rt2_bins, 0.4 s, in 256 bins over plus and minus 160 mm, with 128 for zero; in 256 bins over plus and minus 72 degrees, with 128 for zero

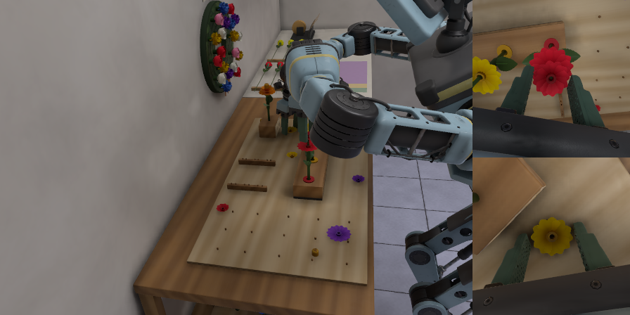R 564 -250 826, 10 -6 -99, -50 -86 1, 53. L 456 101 1005, 0 0 -100, 35 94 0, 41. Base. Camera 332 1062 1545, 28 -80 -53, -96 -26 -10

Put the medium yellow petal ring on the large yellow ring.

0 128 128 128 128 128 128 133 127 128 124 128 128 128 160 128 128 128
